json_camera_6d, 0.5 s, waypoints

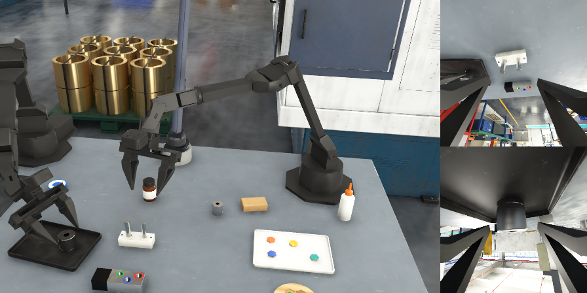R -371 206 1015, 71 70 -7, 50 -43 75, 66. L -182 101 1027, -17 98 6, 94 18 -29, 66. Camera 724, 3 -88 -48
{"right": {"position": [-0.371, 0.206, 1.015], "rotation": [-0.500, 0.565, 0.657, 0.501, -0.430, 0.751], "gripper": 0.066}, "left": {"position": [-0.182, 0.101, 1.027], "rotation": [0.292, -0.013, 0.956, 0.942, 0.177, -0.285], "gripper": 0.066}}

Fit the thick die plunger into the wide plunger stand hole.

{"right": {"position": [-0.402, 0.135, 0.998], "rotation": [-0.598, 0.437, 0.672, 0.511, -0.438, 0.740], "gripper": 0.066}, "left": {"position": [-0.183, 0.101, 1.028], "rotation": [0.292, -0.011, 0.956, 0.942, 0.178, -0.285], "gripper": 0.066}}
